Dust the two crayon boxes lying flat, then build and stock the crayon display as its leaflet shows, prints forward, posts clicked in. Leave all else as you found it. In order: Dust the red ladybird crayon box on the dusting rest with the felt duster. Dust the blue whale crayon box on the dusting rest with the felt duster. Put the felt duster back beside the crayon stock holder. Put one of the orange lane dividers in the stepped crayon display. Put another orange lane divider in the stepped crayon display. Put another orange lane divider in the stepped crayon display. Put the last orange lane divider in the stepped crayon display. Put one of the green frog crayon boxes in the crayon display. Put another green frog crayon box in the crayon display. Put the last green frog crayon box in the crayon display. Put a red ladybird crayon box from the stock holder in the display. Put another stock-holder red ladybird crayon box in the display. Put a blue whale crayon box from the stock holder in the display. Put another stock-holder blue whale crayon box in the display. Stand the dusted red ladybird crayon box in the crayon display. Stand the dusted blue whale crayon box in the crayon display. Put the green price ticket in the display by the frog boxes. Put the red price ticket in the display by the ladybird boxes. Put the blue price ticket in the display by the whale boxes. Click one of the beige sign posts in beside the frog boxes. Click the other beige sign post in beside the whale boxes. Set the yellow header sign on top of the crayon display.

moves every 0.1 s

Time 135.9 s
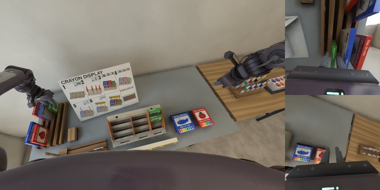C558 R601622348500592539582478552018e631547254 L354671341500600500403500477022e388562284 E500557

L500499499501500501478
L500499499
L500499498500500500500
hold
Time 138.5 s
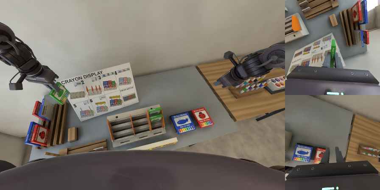C558 R601622348500592539582478552018e631547254 L401616332500600504402499520012e375537261 E500557

L564500486501517498500e507493515
L565500486501517499500e510490521
L565500486501517499500e514487526
L565500487501517499500
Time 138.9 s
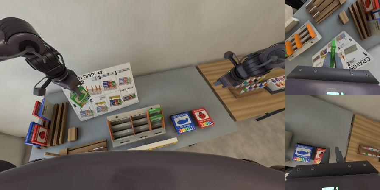C558 R601622348500592539582478552018e631547254 L429616326502600505410499544012e379533269 E500557

L564500487501517498500
L564501486501517498500
L564500485501516498500e532487537
L565500486501516498500e538487538
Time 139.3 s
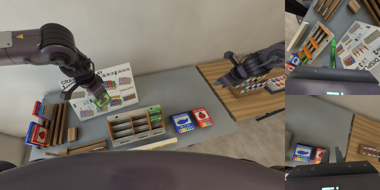C558 R601622348500592539582478552018e630547254 L453616321504600506423499563012e390527284 E500557

L565500486500517498500e542492538
L564500485500517498500e546493535
L563500486501517498500e549495531
L563499486501517498500e552497527
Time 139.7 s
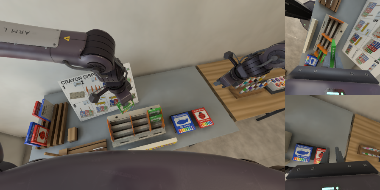C558 R601622348500592539583478552018e630547254 L486616315508600506444500583012e410524299 E500557

L562499485501516498500e554497522
L561500486501516498500e555498517
L557506487501515498500e553503513
L550514488501513498500
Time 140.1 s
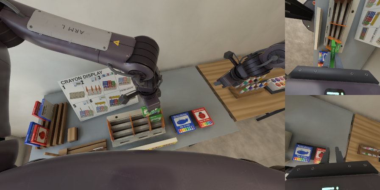C558 R601622348500592539583478552018e630547254 L513617309511599504466500594012e435523307 E500557

L533525492501509498500
L516534496500505499500
L504540498
L499541499
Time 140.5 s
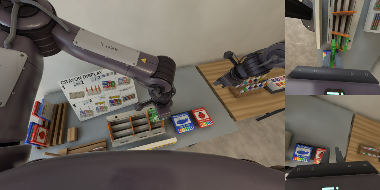C558 R600622348500592539582478552018e630547254 L523632306512599503475500597012e446532311 E500557

L498535499
L498527499
L499515499e502514502
hold
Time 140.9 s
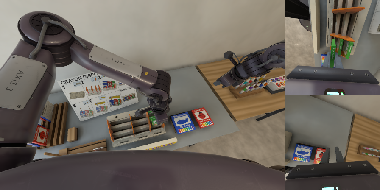C558 R601622348500592539582478552018e630547254 L523644306513599503475500597012e449540312 E500557

hold
hold
hold
hold
L498499499
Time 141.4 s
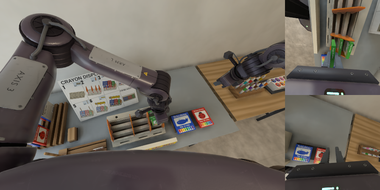C558 R601622348500592539583478552018e630547254 L523644306513599503475500597012e449540312 E500557

L497499499
hold
hold
hold
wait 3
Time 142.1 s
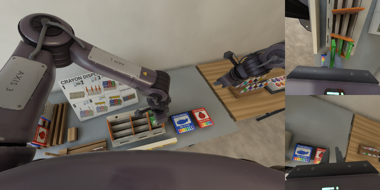C558 R601622348500592539582478552018e630547254 L522644306513599503475500597012e448540312 E500557

L497503498
L494506498
L494507498
L495508498
